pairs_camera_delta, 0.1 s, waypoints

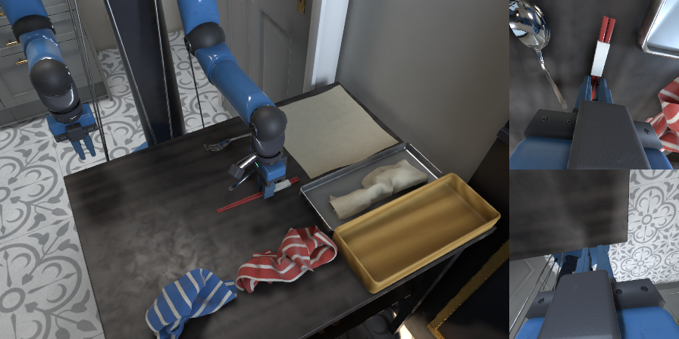R -419 -45 976, 0 65 76, -89 35 -30, 14. L 28 50 981, 0 65 76, 45 67 -58, 12. Base. Camera 790, -1 -65 -76

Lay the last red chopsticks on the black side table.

R: position x=+0 y=+0 z=+0 | L: position x=+7 y=-28 z=-17 rotation rx=-0.1 ry=+0.0 rz=+0.0 grip=-2 | base forward=+0 left=+0 turn_left=+0.0
